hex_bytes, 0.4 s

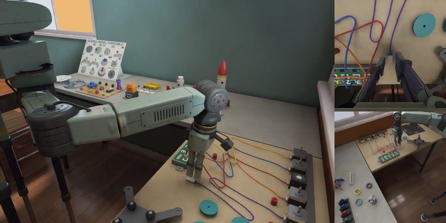R 93 446 530, -7 100 4, -51 0 -86, 24. Base. Camera 502, 0 43 90, 100 -1 0

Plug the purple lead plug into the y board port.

8267F891A800800800CCA800800800
